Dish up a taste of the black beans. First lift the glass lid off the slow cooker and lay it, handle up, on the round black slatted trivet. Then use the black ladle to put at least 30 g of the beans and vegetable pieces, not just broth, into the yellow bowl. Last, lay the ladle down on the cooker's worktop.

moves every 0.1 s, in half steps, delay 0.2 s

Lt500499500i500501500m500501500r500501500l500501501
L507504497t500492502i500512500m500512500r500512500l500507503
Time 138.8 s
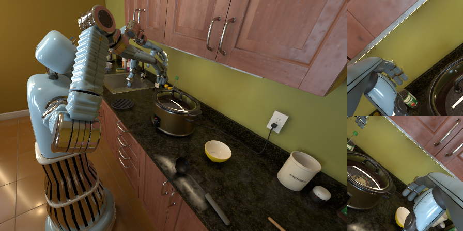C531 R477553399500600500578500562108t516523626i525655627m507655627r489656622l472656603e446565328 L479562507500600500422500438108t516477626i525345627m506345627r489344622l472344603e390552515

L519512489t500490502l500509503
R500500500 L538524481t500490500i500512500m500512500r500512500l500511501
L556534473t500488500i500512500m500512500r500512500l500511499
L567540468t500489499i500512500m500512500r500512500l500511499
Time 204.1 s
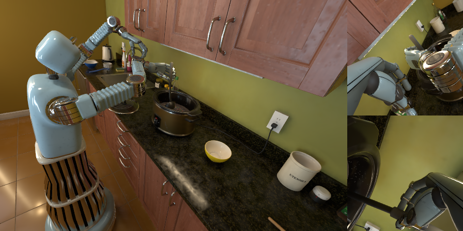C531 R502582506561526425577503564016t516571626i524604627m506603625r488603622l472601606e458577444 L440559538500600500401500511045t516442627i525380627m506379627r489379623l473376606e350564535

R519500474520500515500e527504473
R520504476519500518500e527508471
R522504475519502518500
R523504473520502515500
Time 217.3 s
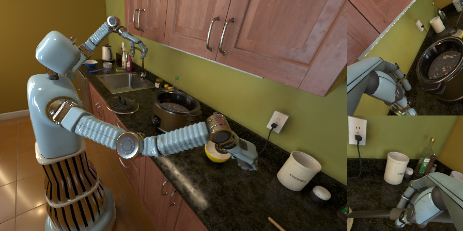C531 R579609368495594534599508493012t517574626i525606627m506599626r489596621l472600605e476595356 L441559538500600500401500511045t516442627i525380627m506379627r489379623l473376606e351564535

R506466534475482487500
R505470537472482486500
R502470540474482485500
R501472541475482487500
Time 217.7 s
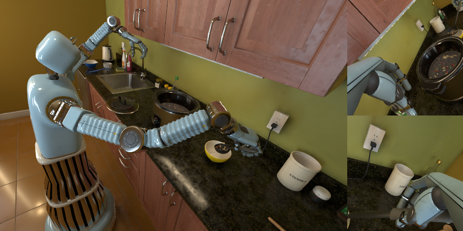C531 R582601374502599514600497506012t517574626i526605627m506599626r489596621l472599604e477592359 L441559538500600500401500511045t516442627i525380627m506379627r489379623l473376606e351564535

R499474542475482487500
R493478544474482485500
R488482542476484484500
R480484539477484482500
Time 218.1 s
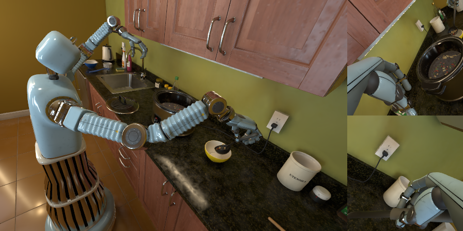C531 R583595382512599493597489521012t517574626i526605627m506599626r489596621l472599604e478592362 L441559538500600500401500511045t516442627i525380627m506379627r489379623l473376606e351564535

R473488538478486479500
R465492535481486476500
R459498536481486476500
R455500533482486475500
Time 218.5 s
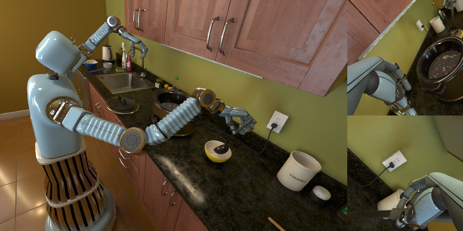C531 R579592391528593477592481535012t516574626i526605627m506599626r489596621l472599604e477596358 L441559538500600500401500511045t516442627i525380627m506379627r489379623l473376606e351564535

R455504531482486475500
R456508528482488475500e473514457
R456510528482488475500i497485496l500501502
R455514526482486475500
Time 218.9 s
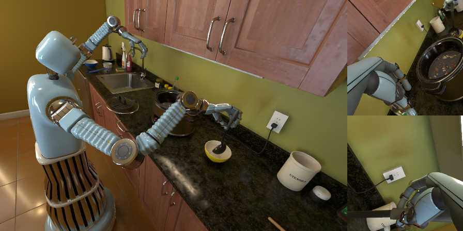C531 R571592398549581468582470548012t516574626i526605627m506599626r489596621l472599604e471602348 L441559538500600500401500511045t516442627i525380627m506379627r489379623l473376606e351564535

R457516526482486473500
R458518523482488473500
R457522521481488476500
R457524521481488476500
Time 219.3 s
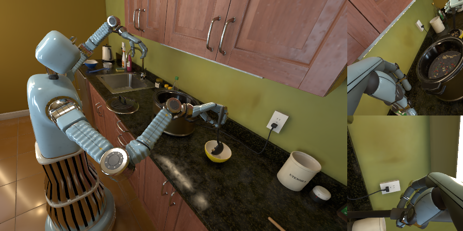C531 R562594404568563463569461561012t516574626i525605627m506599627r489596621l472600606e465606340 L440559538500600500401500511045t516442627i525380627m506379627r489379623l473376606e351564535

R458528518482488473500
R461530515482488473500
R461532515480488474500
R462534512480488474500
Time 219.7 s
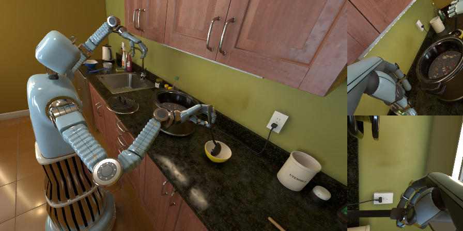C531 R553598409582543463555458573012t516575626i525605627m506600627r489596621l472600606e459615335 L440559538500600500401500511045t516442627i525380627m506379627r489379623l473376606e351564535

R463538510482488473500
R466538508482488475500
R470536507483488477500
R477528503486490482500
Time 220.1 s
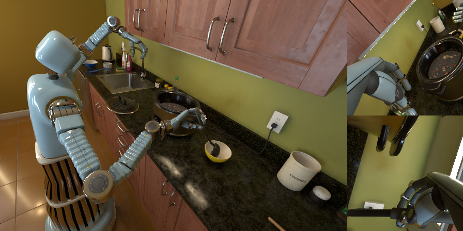C531 R545605412592519466539460583012t516575626i525605627m506600627r489596621l472600606e451626332 L440559538500600500401500511045t516442627i525380627m506379627r489379623l473376606e351564535

R486518502490494487500
R494508501
R497504499
hold
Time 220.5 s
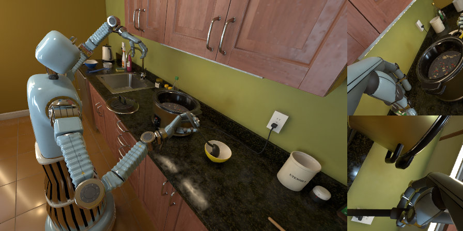C531 R540611413596502472527465590012t516575626i525606627m506600627r489596621l472600606e443636331 L440559538500600500401500511045t516442627i525380627m506379627r489379623l473376606e351564535

hold
hold
hold
R500498500499500498500
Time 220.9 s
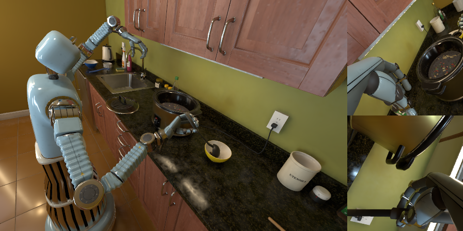C531 R539611413596502472526465590012t516575626i525606627m506600627r489596621l472600606e442636331 L440559538500600500401500511045t516442627i525380627m506379627r489379623l473376606e351564535

hold
hold
hold
Rt504512496m500498498
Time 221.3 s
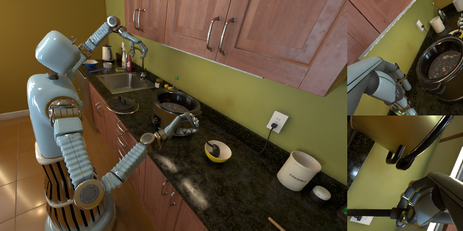C531 R540611413596501472526465590012t516575626i525606627m506600627r489596621l472600606e442636332 L440559538500600500401500511045t516442627i525380627m506379627r489379623l473376606e351564535

hold
hold
R498498501500498496500
R496496500498498490500
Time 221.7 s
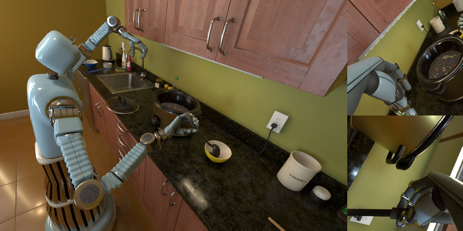C531 R540611413596501472526465590012t516575626i525606627m506600627r489596621l472600606e442636332 L440559538500600500401500511045t516442627i525380627m506379627r489379623l473376606e351564535

R496496500498498486500
R497498499500496485500
R499498498500494485500
R499498498499496483500
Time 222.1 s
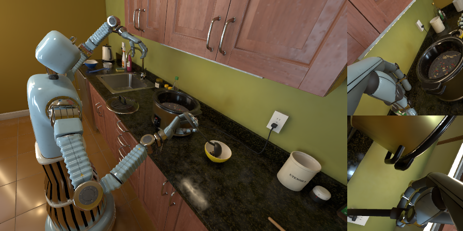C531 R539611413596495474523464591012t516575626i525606627m506600627r489596621l472600606e440641334 L440559538500600500401500511045t516442627i525380627m506379627r489379623l473376606e351564535

R498498501498496486500
R500500500499498487500
hold
hold
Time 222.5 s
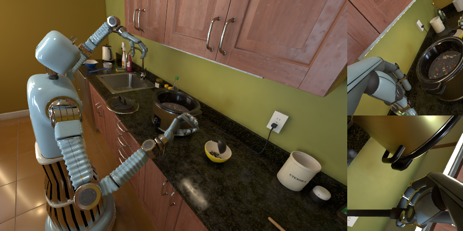C531 R539610413596484478515463592012t516575626i525606627m506600626r489596621l472600606e436651341 L440559538500600500401500511045t516442627i525380627m506379627r489379623l473376606e351564535

hold
hold
hold
R502484504503502507500 L487498510
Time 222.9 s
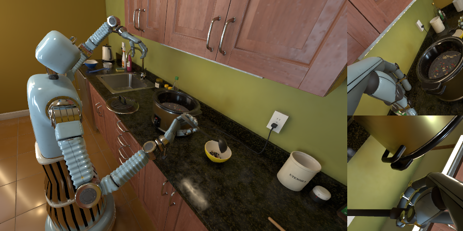C531 R539610413596481478514462592012t516575626i525606627m506600626r489596621l472600606e434654344 L440559538500600500401500511045t516442627i525380627m506379627r489379623l473376606e351564535

R506468508508508514500e549426448 L472496521
R511456510511512521500e566402451 L462494528
R516450511515516529500e573400472 L460496533
R521450508514516531500 L461496535
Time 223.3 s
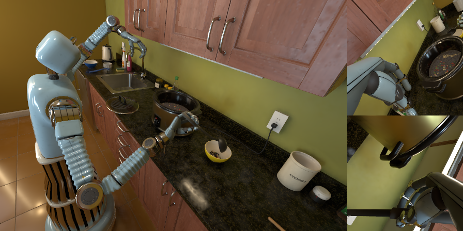C531 R540607414596487474519461590012t516575626i525606627m506600626r489596621l472600606e440646338 L438559540500600500401500511045t516442627i525380627m506379627r489379623l473376606e349564535

R523452507514516531500 L460498533
R527452506513516529500 L460496533
R529454502513516529500 L460494533
R532454499515518530500 L460494533e481492495
